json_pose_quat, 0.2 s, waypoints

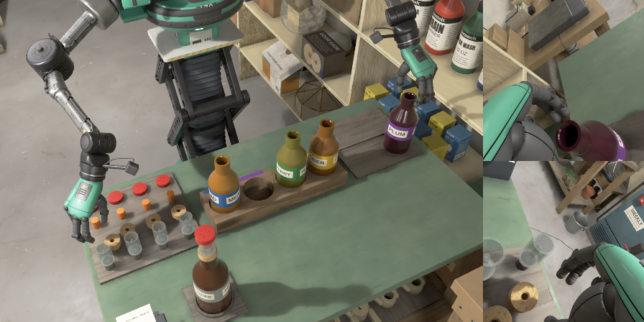R 551 -493 83, -1 -1 -100, 66 -75 0, 48, tips 15 15 124, 24 79 125, 6 78 125, -10 40 66, -22 39 60. L 580 408 202, 0 -1 -100, -99 -15 0, 53, tips 15 -13 124, 23 -80 126, 6 -81 125, -10 -40 66, -22 -39 60. Base. Camera 1367 -437 1043, -65 27 -71, 41 91 -3
{"right": {"position": [0.551, -0.493, 0.083], "rotation": [0.003, 0.936, 0.352, -0.006], "gripper": 0.048, "thumb": [0.015, 0.015, 0.124], "index": [0.024, 0.079, 0.125], "middle": [0.006, 0.078, 0.125], "ring": [-0.010, 0.040, 0.066], "little": [-0.022, 0.039, 0.060]}, "left": {"position": [0.580, 0.408, 0.202], "rotation": [0.003, 0.759, -0.651, 0.004], "gripper": 0.053, "thumb": [0.015, -0.013, 0.124], "index": [0.023, -0.080, 0.126], "middle": [0.006, -0.081, 0.125], "ring": [-0.010, -0.040, 0.066], "little": [-0.022, -0.039, 0.060]}, "base": [0.000, 0.000, 0.000]}

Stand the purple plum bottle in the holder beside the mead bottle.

{"right": {"gripper": 0.049, "thumb": [0.015, 0.014, 0.124], "middle": [0.006, 0.079, 0.125], "little": [-0.021, 0.039, 0.060]}, "left": {"position": [0.579, 0.408, 0.185], "rotation": [0.001, 0.759, -0.651, 0.003], "gripper": 0.046, "thumb": [0.015, -0.015, 0.124], "index": [0.023, -0.078, 0.126], "middle": [0.006, -0.079, 0.125], "ring": [-0.010, -0.040, 0.065], "little": [-0.021, -0.039, 0.060]}, "base": [0.000, -0.001, 0.000]}
